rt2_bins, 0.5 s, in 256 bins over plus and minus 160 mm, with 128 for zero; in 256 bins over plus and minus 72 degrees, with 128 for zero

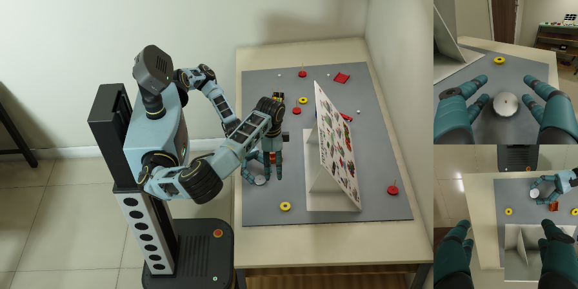R 433 -131 1075, 0 0 -100, 0 100 0, 112, tips 19 -66 131, 19 66 131, -19 66 131, -19 -66 131. L 378 10 828, 43 -83 -34, -89 -46 0, 57, tips 19 36 131, 19 -37 131, -19 -37 131, -19 37 131. Base. Camera 450 -1116 2213, -13 68 -72, 99 6 -13

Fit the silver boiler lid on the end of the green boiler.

0 128 128 128 128 128 128 0 128 128 128 128 128 128 128 128 128 128 128 128 128 128 124 128 128 128 194 128 121 126 128 138 126 128 138 125 128 118 126 128 128 128
